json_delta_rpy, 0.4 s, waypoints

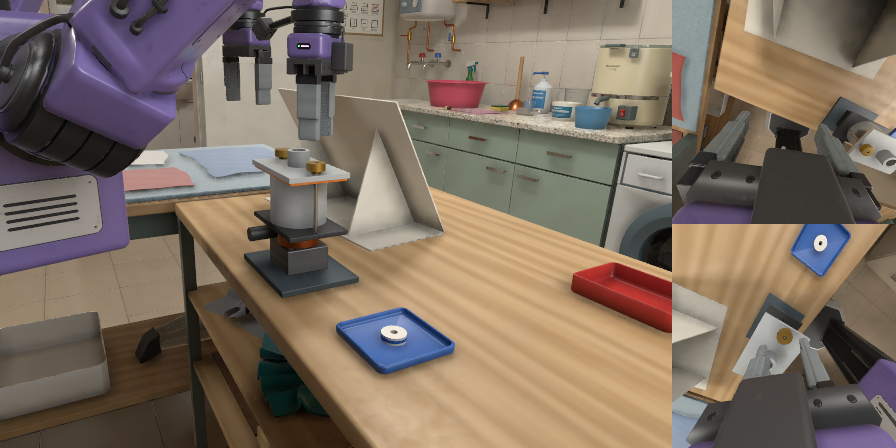R 393 -175 238, 0 0 -100, -87 -48 0, 44. L 490 145 259, 0 0 -100, 0 -100 0, 94. Base. Camera -65 -711 328, 65 70 -31, 74 -68 2

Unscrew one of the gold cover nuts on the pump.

{"right": {"position": {"x": -0.1, "y": -1.5, "z": -46.3}, "rotation": {"roll": -0.1, "pitch": 0.0, "yaw": 0.1}}, "left": {"position": {"x": 0.1, "y": -0.1, "z": -0.1}}}
